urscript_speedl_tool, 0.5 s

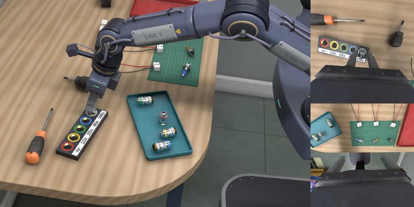R 173 718 1227, 0 100 0, 6 0 100, 110. L -105 892 1003, -26 97 3, 19 2 98, 32. Camera 944, 4 66 75, 100 -7 0

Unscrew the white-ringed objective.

speedl(in_tool([0.000, 0.000, 0.000, 0.00, 0.00, 0.00]), a=5) # right
rq_move(0) # right
speedl(in_tool([0.000, 0.000, -0.002, -0.02, 0.00, 2.08]), a=5) # left
rq_move(180) # left
